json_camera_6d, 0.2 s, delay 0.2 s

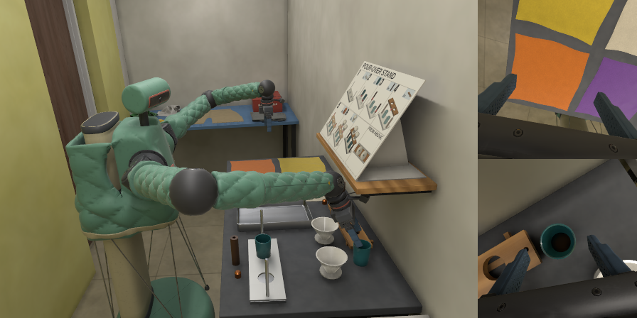R 401 258 1163, 50 84 20, -28 37 -88, 82. L 158 -179 1884, 5 92 38, 6 37 -93, 110. Base. Camera 1626, -6 -93 -38
{"right": {"position": [0.401, 0.258, 1.163], "rotation": [0.820, -0.384, -0.424, -0.282, 0.373, -0.884], "gripper": 0.082}, "left": {"position": [0.158, -0.179, 1.884], "rotation": [0.997, -0.073, 0.036, 0.061, 0.374, -0.926], "gripper": 0.110}, "base": [0.000, 0.000, 0.000]}

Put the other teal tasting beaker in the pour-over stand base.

{"right": {"position": [0.407, 0.268, 1.165], "rotation": [0.820, -0.384, -0.424, -0.282, 0.373, -0.884], "gripper": 0.079}, "left": {"position": [0.158, -0.179, 1.884], "rotation": [0.997, -0.073, 0.036, 0.061, 0.374, -0.925], "gripper": 0.110}, "base": [0.000, 0.000, 0.000]}
